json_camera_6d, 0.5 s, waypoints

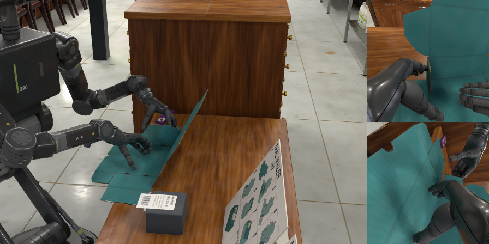R -165 141 1834, 54 80 24, 28 -44 85, 96, tips 14 -11 122, 21 106 124, 4 105 125, -13 105 122, -28 103 103. L -101 25 1947, -7 95 -29, -100 -4 9, 96, tips 15 12 123, 21 -102 126, 4 -106 125, -12 -107 122, -28 -104 102. Base. Camera 929, 0 -90 -43
{"right": {"position": [-0.165, 0.141, 1.834], "rotation": [-0.792, 0.397, 0.463, 0.278, -0.441, 0.853], "gripper": 0.096, "thumb": [0.014, -0.011, 0.122], "index": [0.021, 0.106, 0.124], "middle": [0.004, 0.105, 0.125], "ring": [-0.013, 0.105, 0.122], "little": [-0.028, 0.103, 0.103]}, "left": {"position": [-0.101, 0.025, 1.947], "rotation": [-0.073, -0.299, -0.952, -0.995, -0.044, 0.090], "gripper": 0.096, "thumb": [0.015, 0.012, 0.123], "index": [0.021, -0.102, 0.126], "middle": [0.004, -0.106, 0.125], "ring": [-0.012, -0.107, 0.122], "little": [-0.028, -0.104, 0.102]}, "base": [0.000, 0.000, 0.000]}

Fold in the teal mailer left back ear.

{"right": {"position": [-0.167, 0.156, 1.836], "rotation": [-0.805, 0.393, 0.444, 0.277, -0.414, 0.867], "gripper": 0.087, "thumb": [0.019, -0.007, 0.123], "index": [0.028, 0.088, 0.128], "middle": [0.004, 0.105, 0.125], "ring": [-0.013, 0.104, 0.122], "little": [-0.028, 0.103, 0.103]}, "left": {"position": [-0.097, 0.050, 1.903], "rotation": [-0.085, -0.309, -0.947, -0.994, -0.045, 0.104], "gripper": 0.096, "thumb": [0.015, 0.012, 0.123], "index": [0.021, -0.104, 0.124], "middle": [0.004, -0.106, 0.125], "ring": [-0.012, -0.107, 0.122], "little": [-0.028, -0.104, 0.102]}, "base": [0.000, 0.000, 0.000]}
